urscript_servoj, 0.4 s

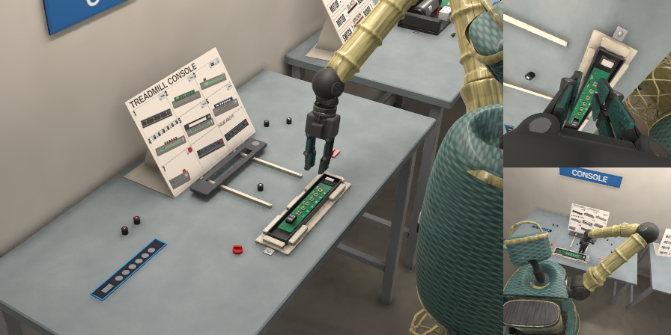R joints 157 41 16 136 -55 -40 -35, 511 -222 96, 2 20 -98, -99 12 0, 28. Torso joints 567. Base. Camera 136 1309 1171, 29 -77 -57, -94 -35 0
servoj([2.7430, 0.7139, 0.2833, 2.3774, -0.9608, -0.6988, -0.6178])
rq_move(191)
set_torso([0.567])
set_base([0.000, 0.000, 0.0000])

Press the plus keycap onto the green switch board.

servoj([2.5387, 0.6775, 0.5053, 2.1533, -0.8714, -0.8464, -0.9056])
set_base([0.000, 0.000, -0.0003])
